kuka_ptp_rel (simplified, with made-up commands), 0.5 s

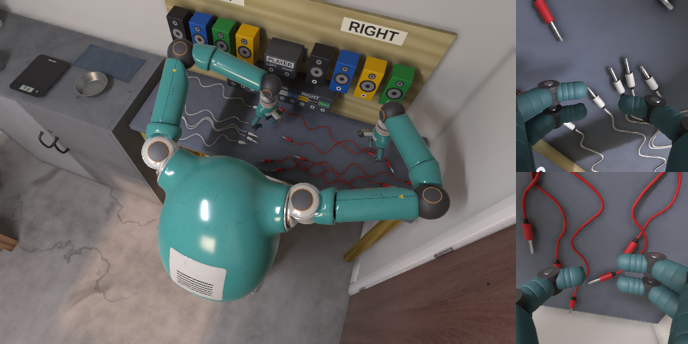R joints 126 104 -98 113 101 -87 15, 436 -414 966, 4 -9 -100, 95 32 1, 28, tips 0 -24 130, 12 21 131, -12 21 131. L joints 133 44 -89 109 108 -83 57, 409 12 961, 5 9 -100, -83 56 1, 28, tips 0 23 129, 12 -21 131, -12 -21 131. Torso joints 408. Base. Camera -293 -224 1978, 43 16 -89, 36 -93 1

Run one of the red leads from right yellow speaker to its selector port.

R: PTP_REL {A1 -2.08, A2 -3.73, A3 -4.24, A4 -7.83, A5 -2.98, A6 1.36, A7 16.88}
R: GRIP(26.6)
R: SET_thumb({thumb_x 0.0, thumb_y -1.3, thumb_z 2.0})
R: SET_index({index_x 0.0, index_y 2.0, index_z 0.6})
R: SET_middle({middle_x 0.0, middle_y 2.0, middle_z 0.6})
L: PTP_REL {A1 0.75, A2 -16.83, A3 -3.67, A4 -17.83, A5 1.47, A6 -1.25, A7 15.35}
L: GRIP(26.6)
L: SET_thumb({thumb_x 0.0, thumb_y 1.6, thumb_z 1.6})
L: SET_index({index_x 0.0, index_y -2.0, index_z 0.6})
L: SET_middle({middle_x 0.0, middle_y -2.0, middle_z 0.6})
